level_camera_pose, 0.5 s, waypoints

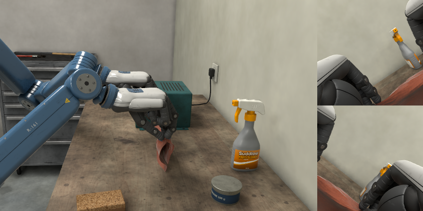R 27 347 843, 45 88 16, 84 -48 26, 0, tips 21 55 177, 34 72 179, 9 73 177, -14 61 80, -31 59 72. L -11 345 1026, 50 87 4, -86 50 -12, 0, tips 21 -53 177, 34 -73 179, 9 -75 178, -14 -61 80, -31 -59 72. Camera 469, 1 30 95, 100 -4 0
R507587461545588516584452526000t500500500i500500500m500500500r500500500l500500500 L497586506550587504414550488000t500500500i500500500m500500500r500500500l500500500

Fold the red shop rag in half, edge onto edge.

R488599457547587516583450525000t501516494i497491497m499494497l501500501 L479599502551586504415551488000t501480493i497510496m499509496l501501501
